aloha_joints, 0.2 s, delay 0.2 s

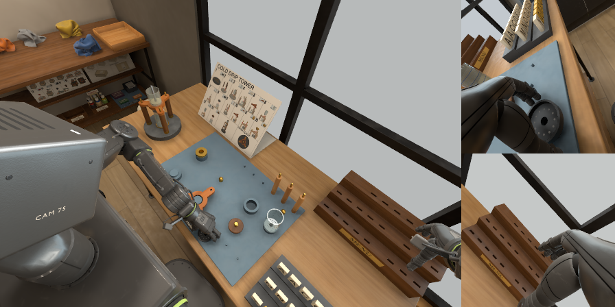R joints 128 80 -115 97 -93 66 -162, 519 -443 335, 0 0 -100, 100 0 0, 81, tips 13 -10 103, 18 89 104, 3 90 105, -11 90 102, -24 88 86. L joints 57 42 -104 130 29 -48 32, 288 13 26, 0 0 -100, -30 95 0, 71, tips 13 2 104, 20 -81 105, 5 -81 106, -8 -34 55, -18 -33 50. Torso joints 751. Base. Camera 141 -205 820, 48 39 -78, 66 -75 3
[1.003, 0.731, -1.823, 2.275, 0.503, -0.829, 0.552, 0.88, 0.013, 0.002, 0.104, 0.020, -0.081, 0.105, 0.005, -0.081, 0.106, -0.008, -0.034, 0.055, -0.018, -0.033, 0.050, 2.233, 1.400, -2.002, 1.702, -1.626, 1.160, -2.829, 1.00, 0.013, -0.010, 0.103, 0.018, 0.089, 0.104, 0.003, 0.090, 0.105, -0.011, 0.090, 0.102, -0.024, 0.088, 0.086, 0.751, 0.000, 0.000, 0.000]

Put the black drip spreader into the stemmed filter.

[1.002, 0.730, -1.822, 2.276, 0.502, -0.830, 0.552, 0.72, 0.013, -0.006, 0.104, 0.020, -0.075, 0.105, 0.005, -0.076, 0.105, -0.008, -0.034, 0.055, -0.017, -0.033, 0.050, 2.233, 1.400, -2.002, 1.702, -1.626, 1.160, -2.829, 1.00, 0.013, -0.010, 0.103, 0.018, 0.089, 0.104, 0.003, 0.090, 0.105, -0.011, 0.090, 0.102, -0.024, 0.088, 0.086, 0.751, 0.000, 0.000, 0.000]
